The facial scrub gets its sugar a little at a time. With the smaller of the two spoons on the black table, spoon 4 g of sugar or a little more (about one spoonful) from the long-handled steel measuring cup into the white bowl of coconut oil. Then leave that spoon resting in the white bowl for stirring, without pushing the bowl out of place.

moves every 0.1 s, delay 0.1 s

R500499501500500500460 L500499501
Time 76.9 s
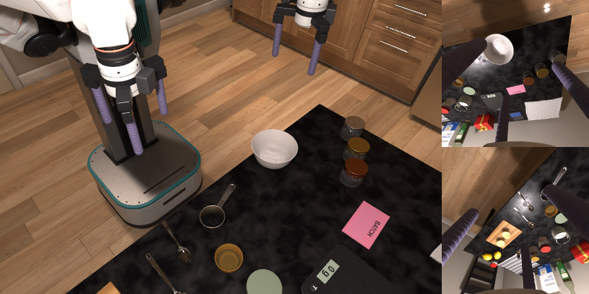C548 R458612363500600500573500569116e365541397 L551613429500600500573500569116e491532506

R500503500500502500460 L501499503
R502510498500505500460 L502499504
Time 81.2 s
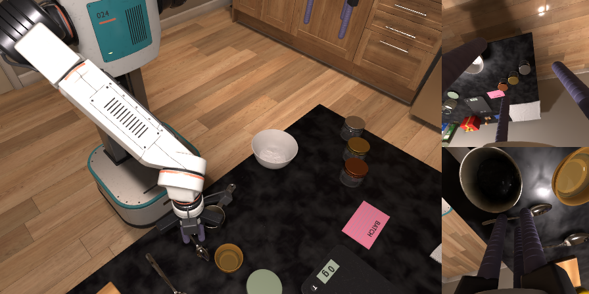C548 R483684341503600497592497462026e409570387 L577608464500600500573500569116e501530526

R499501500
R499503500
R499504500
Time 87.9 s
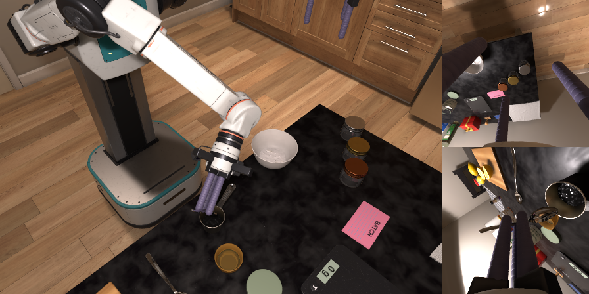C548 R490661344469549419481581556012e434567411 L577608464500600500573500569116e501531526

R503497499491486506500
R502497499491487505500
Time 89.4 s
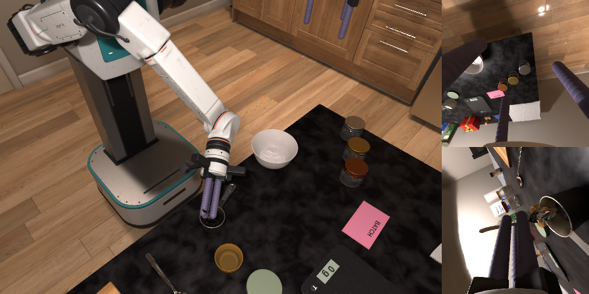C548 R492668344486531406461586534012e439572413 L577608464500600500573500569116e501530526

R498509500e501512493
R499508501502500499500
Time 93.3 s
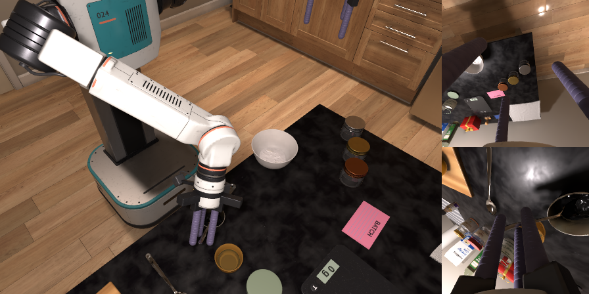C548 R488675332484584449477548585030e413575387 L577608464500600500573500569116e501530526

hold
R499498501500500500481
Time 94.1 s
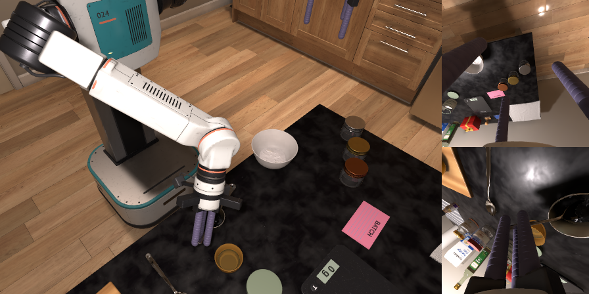C548 R488675332487583446476550583015e413573387 L577608464500600500573500569116e501530526

R499497501497497496500
R498498500504499497500
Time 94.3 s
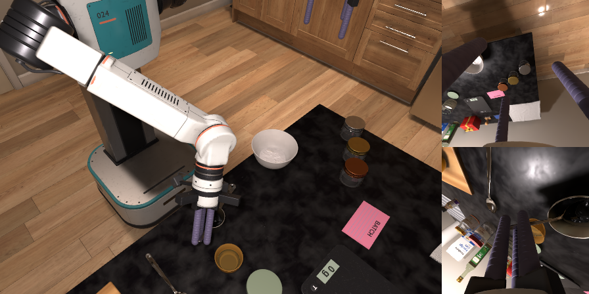C548 R488675333490581443475554581015e411571387 L577608464500600500573500569116e501530526

R498502498509500497500
R498505497512500496500e486515485
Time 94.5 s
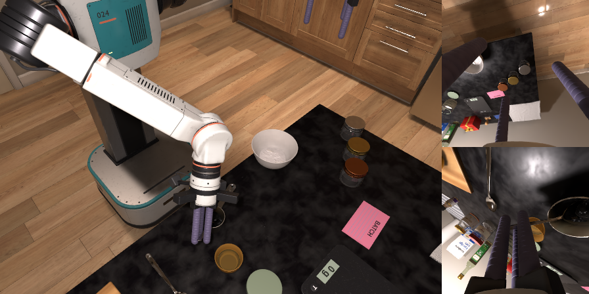C548 R488674332491584447476550583015e409572385 L577608464500600500573500569116e501530526

R498506497514500495500e484519483
R497507497515500495500
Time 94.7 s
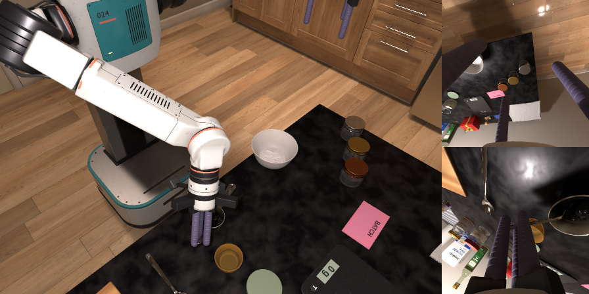C548 R488676332494589455478542588015e405576382 L577608464500600500573500569116e501530526

R498508498516500495500
R499507499516500495500
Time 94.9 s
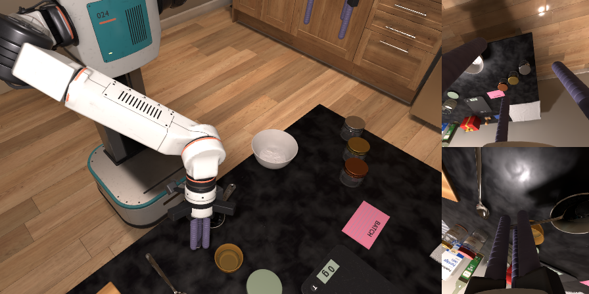C548 R487678331497594466479532592015e402579379 L577608464500600500573500569116e501530526

R499506499516500494500
R498504500516500494500
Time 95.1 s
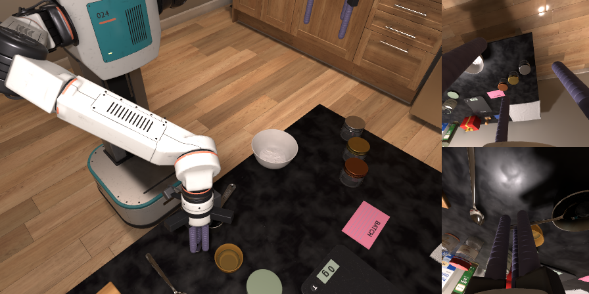C548 R487680331500598478480521596015e399584376 L577608464500600500573500569116e501530526

R498500500515500495500
R499496500514500495500
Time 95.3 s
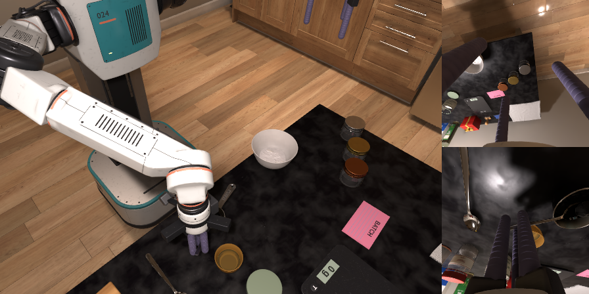C548 R487681330505599491481510598015e398587374 L577608464500600500573500569116e501530526

R499495500512500496500
R499496501510500497500
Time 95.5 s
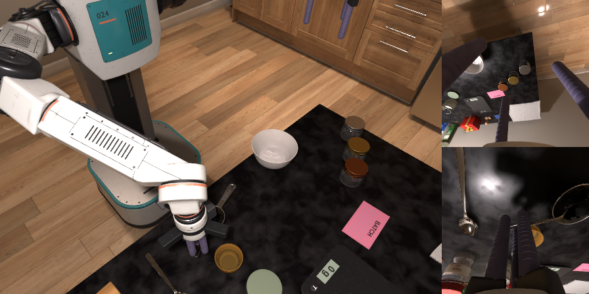C548 R487680330508600501481501598015e397590374 L577608464500600500573500569116e501530526

R500497501
R500498501502500499500
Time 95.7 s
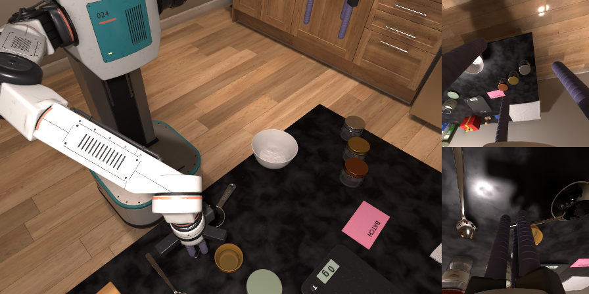C548 R487679330510599507481494598015e397592373 L577608464500600500573500569116e501530526

hold
hold
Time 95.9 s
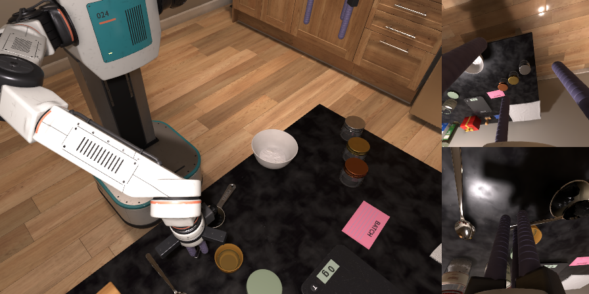C548 R487679330510599508481494598015e397592373 L577608464500600500573500569116e501530526

hold
hold
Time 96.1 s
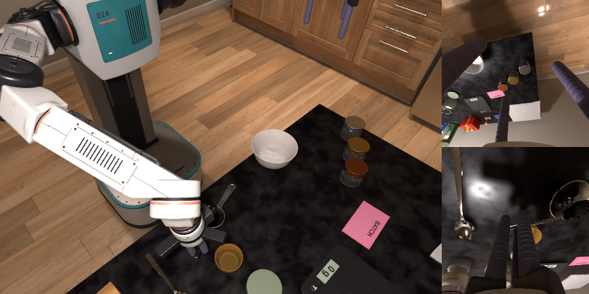C548 R487679330510599508481494598015e397592373 L577608464500600500573500569116e501530526

hold
R500498502
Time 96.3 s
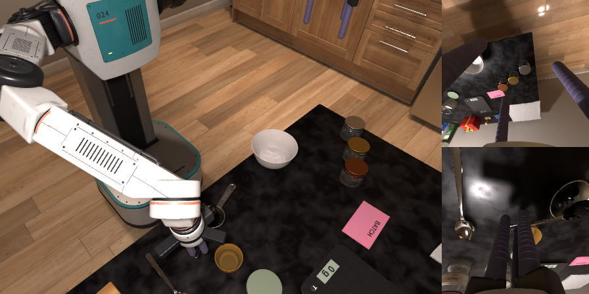C548 R487679330510599508481494598015e397592373 L577608464500600500573500569116e501530526

hold
hold
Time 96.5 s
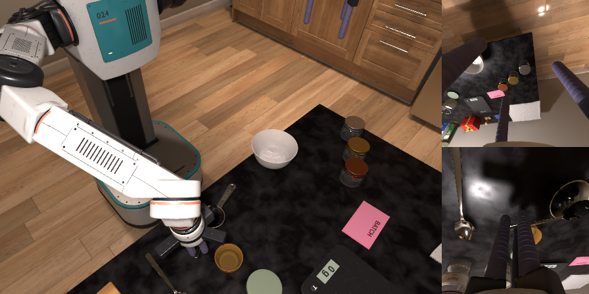C548 R487679330510599508481494598015e398592373 L577608464500600500573500569116e501530526

hold
Re502508499
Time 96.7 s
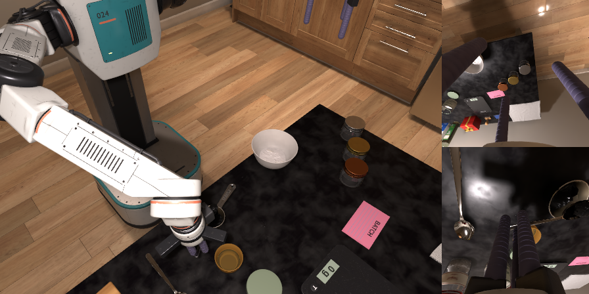C548 R487679331510599508481494598015e398592373 L577608464500600500573500569116e501530526

Re499512498
Re499515497
